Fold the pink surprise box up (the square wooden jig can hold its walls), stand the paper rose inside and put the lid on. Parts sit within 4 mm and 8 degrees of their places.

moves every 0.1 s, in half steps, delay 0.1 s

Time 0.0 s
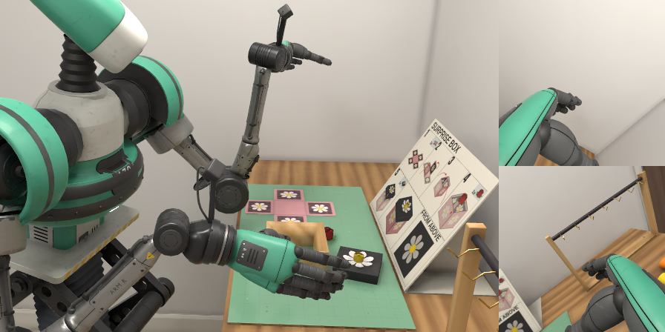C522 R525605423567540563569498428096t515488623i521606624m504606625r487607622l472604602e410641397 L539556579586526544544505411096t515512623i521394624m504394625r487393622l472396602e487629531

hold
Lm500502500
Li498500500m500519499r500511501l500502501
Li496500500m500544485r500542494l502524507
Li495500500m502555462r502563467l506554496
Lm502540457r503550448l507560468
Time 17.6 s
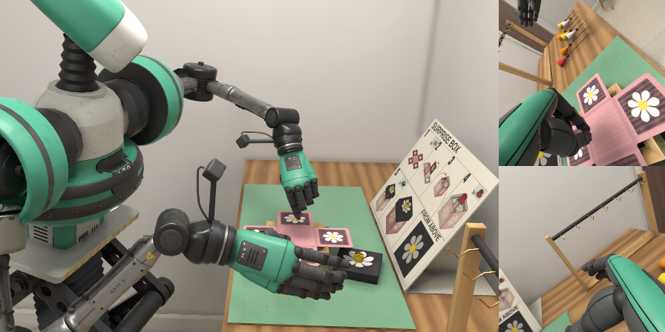C522 R525605423567540563569498428096t515488623i521606624m504606625r487607622l472604602e410641397 L528634511524597503494498600000t515461624i517449625m506456568r490459561l479460555e463578597

L497552492500502500500
L499546494
L498536498
L498528500
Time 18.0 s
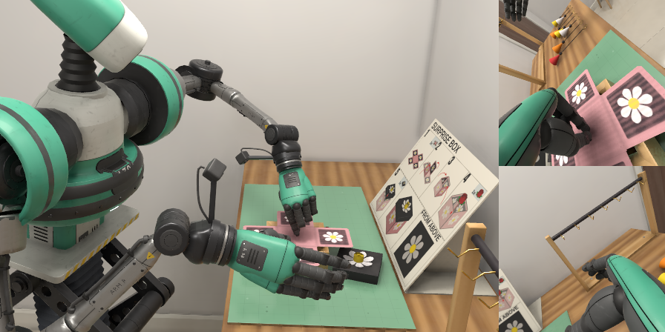C522 R525605423567540563569498428096t515488623i521606624m504606625r487607622l472604602e410641397 L528644509524597503495498600000t515461624i517449625m506456568r490459561l479460555e467577596

L498528502i500503499
L500532504
L500538504t501494498i501504499
L500542502t501490496i502509496m500500499r500500499l500500499
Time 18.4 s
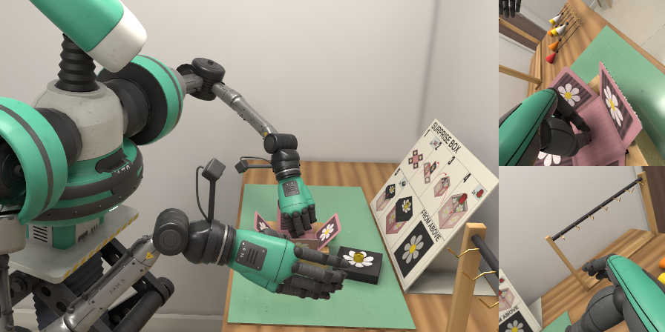C522 R525605423567540563569498428096t515488623i521606624m504606625r487607622l472604602e410641397 L527650510524597503495499600000t515461624i517450625m506456568r490459561l479460555e469576596

L500542500t501488496i502510496m500500497r500499497l500499498
L498540502
L498528502t501488497i501511496m500500497r500499497l500499498
L500516500m500500497r499499498l500500498
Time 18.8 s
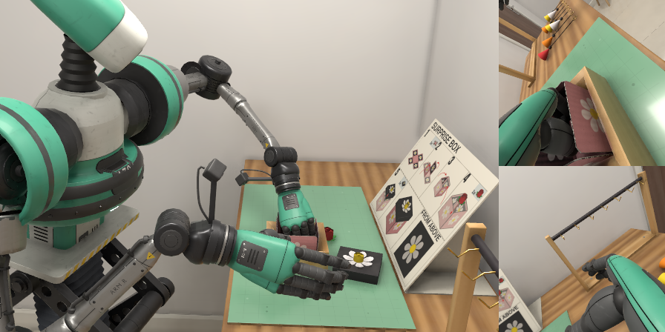C522 R525605423567540563569498428096t515488623i521606624m504606625r487607622l472604602e410641397 L527658510524597503495498600000t515460624i518450625m507456566r490458558l478459553e472574594

L500512502t502488496m500499498l500500498e510492497
Lt502492498i501504499l501500500e510492499
Lt502493498m500500503r500501502l501501502
Lm500501505r500501504l501501504
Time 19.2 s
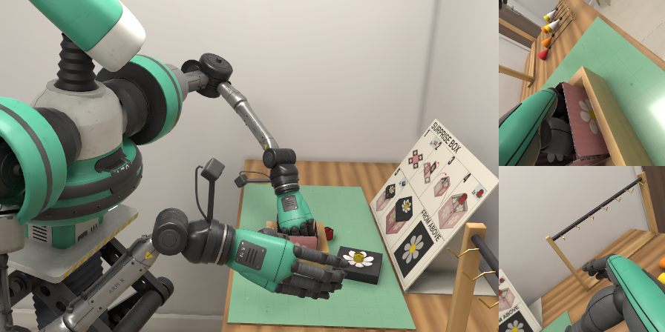C522 R525605423567540563569498428096t515488623i521606624m504606625r487607622l472604602e410641398 L527658510525597503495498600000t514460625i517451625m507455563r490457557l478459551e473573594

Li500503499m500501505r500501504
L502506502m500501504r500501503l500501503
L502482502t501492498i500504498m500500502r500501502
L502450502i501505498
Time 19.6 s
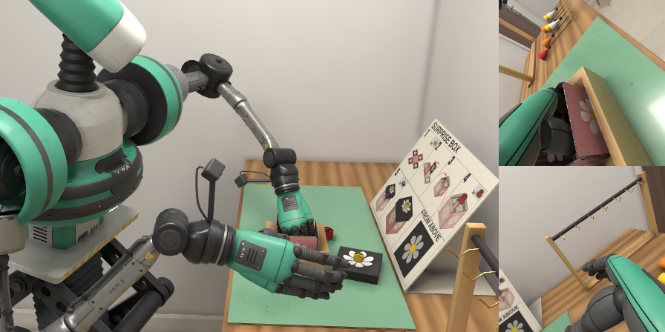C522 R525605423567540563569498428096t515488623i521606624m504606625r487607622l472604602e410641397 L527658510524597503495498600000t514460625i517450625m507457570r490459561l478460556e473573594

L502414498t501498499i500499500m500500501r500500501l501500501
L502400502t501511500i498484502m500500503r500500502l501500502
L516416520498490500500t501519500i498476502m500500504r500501503l501501502
L535442537496480502500t501518500i498475501r500501503l500500502
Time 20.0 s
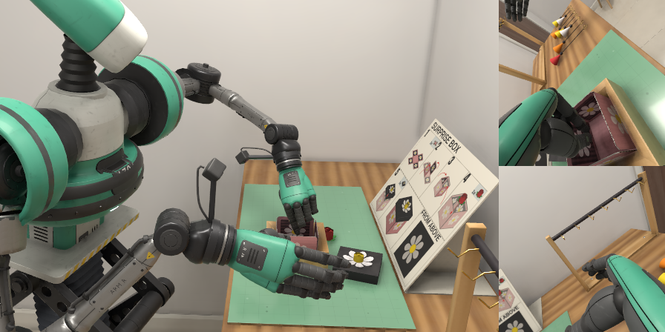C522 R525605423567539563569498428096t515488623i521606624m504606625r487607622l472604602e410641397 L528640510525597503495499600000t515466625i516445627m506457572r490459563l479461558e465579597

L555474557494472503500i499483498r500500502l500500502
L566500570492466501500i500494498
L568514574492464501500
L562514570494466501500
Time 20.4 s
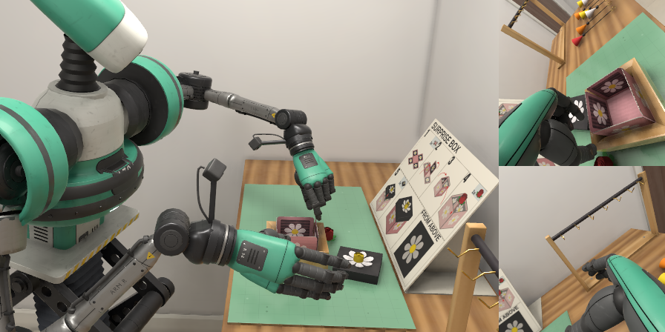C522 R525605423567540563569498428096t515488623i521606624m504606625r487607622l472604602e410641397 L542637525522597502470505595025t515481625i515425625m507456574r490460566l479461560e459586598

L546510552496474500500
L531506533496482500500
L515502515
hold
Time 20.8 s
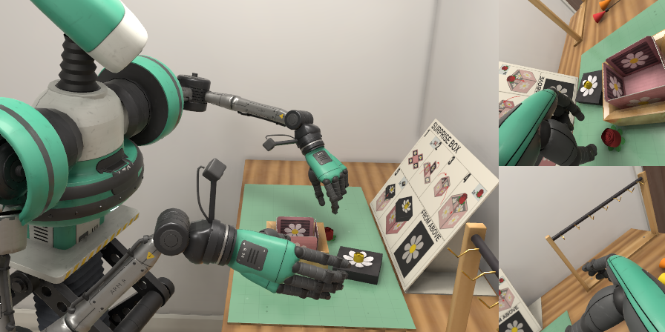C522 R525605423567540563569498428096t515488623i521606624m504606625r487607622l472604602e410641397 L549638533521598502457507590025t515481625i515425625m507456574r490460566l479461560e459586598

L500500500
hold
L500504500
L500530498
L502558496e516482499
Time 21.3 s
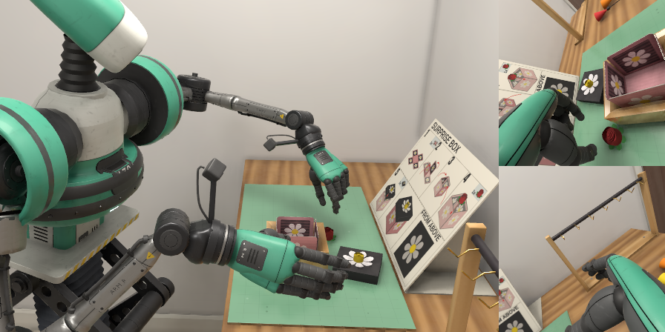C522 R525605423567540563569498428096t515488623i521606624m504606625r487607622l472604602e410641397 L549639533522598502457507590025t515481625i515425625m507456574r490460566l479461560e459586598

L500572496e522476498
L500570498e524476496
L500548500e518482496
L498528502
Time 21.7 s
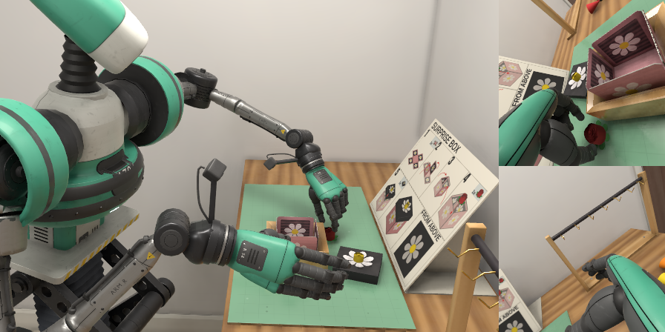C522 R525605423567540563569498428096t515488623i521606624m504606625r487607622l472604602e410641397 L550652532521598502457507590025t515481625i515425625m507456574r490460566l479461560e463582597

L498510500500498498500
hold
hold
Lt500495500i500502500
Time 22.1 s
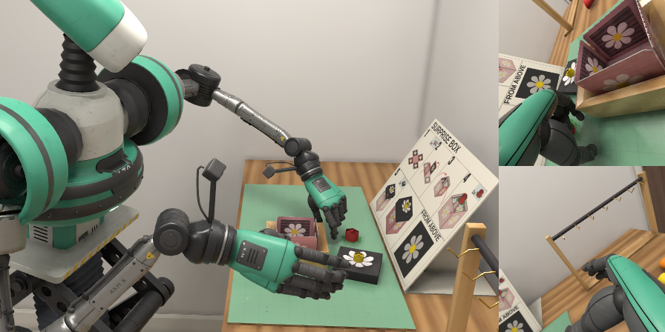C522 R525605423567540563569498428096t515488623i521606624m504606625r487607622l472604602e410641397 L549656532522598503456507590025t515481625i515425625m507456574r490460566l479461560e465581597

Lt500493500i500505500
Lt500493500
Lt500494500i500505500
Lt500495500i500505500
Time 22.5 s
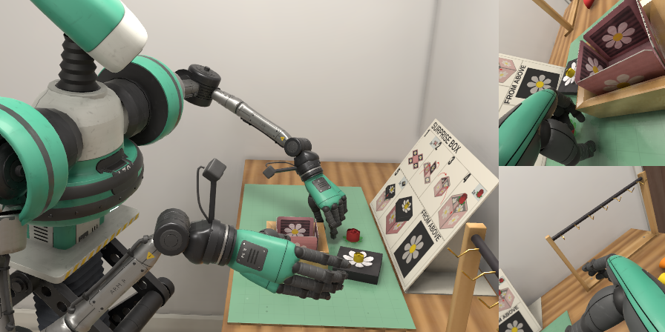C522 R525605423567540563569498428096t515488623i521606624m504606625r487607622l472604602e410641397 L549656532522598503456507590016t515474625i515429625m507456574r490460566l479461560e465581597

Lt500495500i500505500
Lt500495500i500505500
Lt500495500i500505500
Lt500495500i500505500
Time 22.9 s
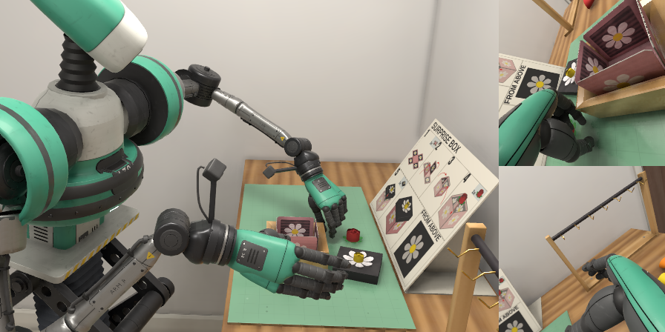C522 R525605423567540563569498428096t515488623i521606624m504606625r487607622l472604602e410641397 L549656532522598503456507590008t515469625i515435625m507456574r490460566l479461560e465581597

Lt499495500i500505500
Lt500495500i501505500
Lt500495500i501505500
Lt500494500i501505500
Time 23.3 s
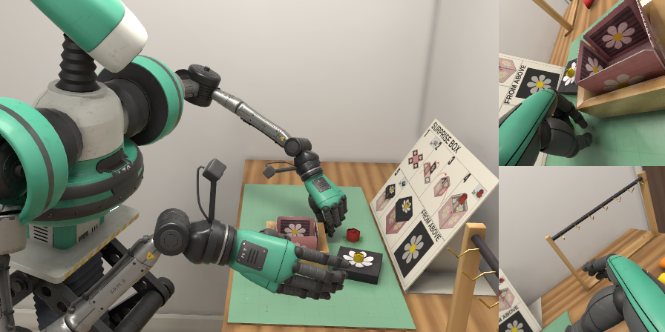C522 R525605423567540563569498428096t515488623i521606624m504606625r487607622l472604602e410641397 L549656532522598503456507590000t515462625i516442626m507456574r490460566l479461560e465581597

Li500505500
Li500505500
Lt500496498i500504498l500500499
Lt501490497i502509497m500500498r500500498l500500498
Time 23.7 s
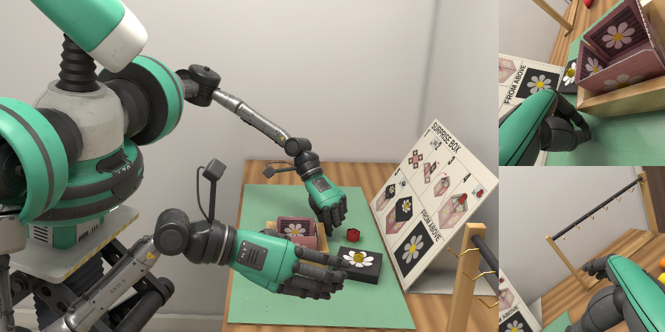C522 R525605423567540563569498428096t515488623i521606624m504606625r487607622l472604602e410641397 L549656532522598503456507590000t515458625i516445626m507456574r490460566l479461560e465581597

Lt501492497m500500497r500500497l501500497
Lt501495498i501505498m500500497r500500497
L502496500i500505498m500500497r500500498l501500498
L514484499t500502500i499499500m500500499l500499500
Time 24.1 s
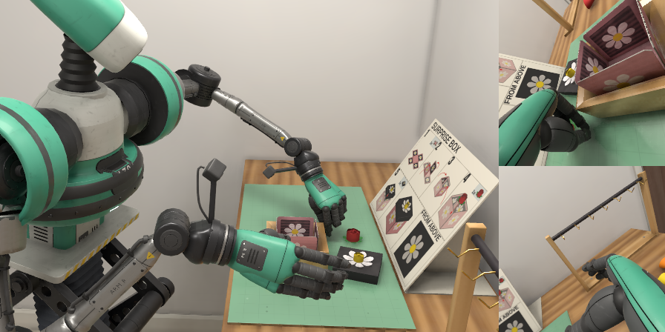C522 R525605423567540563569498428096t515488623i521606624m504606625r487607622l472604602e410641397 L549656532522598503456507590000t515457625i517447626m507456571r490460563l479461557e465581597

L528470499t500515501i499487501m500500502r500500502l500500502
L542454498t500523500i499479500m500500504
L551444496r500500502l500500502
L550444498r500500502
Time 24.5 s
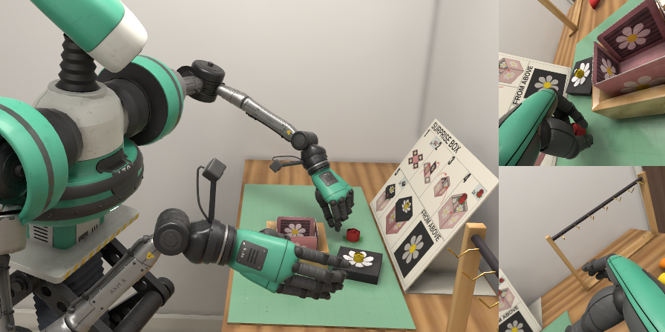C522 R525605423567540563569498428096t515488623i521606624m504606625r487607622l472604602e410641397 L555650532522598503456507590009t515470625i516436626m507456572r490460564l479461558e469576596

L546450498l500500501e532464483
L534462499e523476488
L522476500e515484493
L510486499e506490497
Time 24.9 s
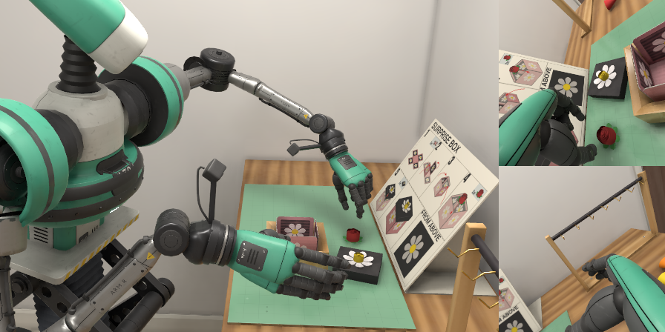C522 R525605423567540563569498428096t515488623i521606624m504606625r487607622l472604602e410642397 L564640532522598503456507590025t515481624i515425626m507456574r490460566l479461559e476568592

L502496500e502498498
hold
hold
L500530498
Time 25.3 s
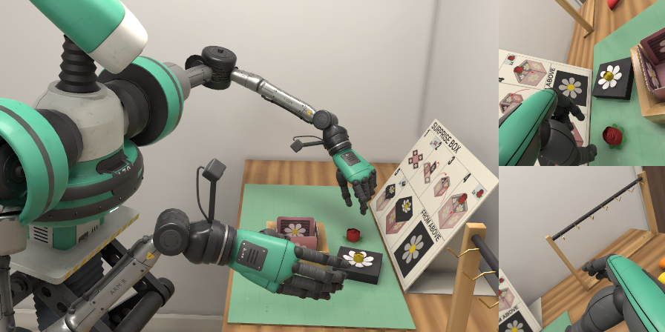C522 R525605423567540563569498428096t515488623i521606624m504606625r487607622l472604602e410641397 L565638532522598503456507590025t515481624i515425626m507456574r490460566l479461559e477567592

L500560496
L500574498
L502568500
L500550500
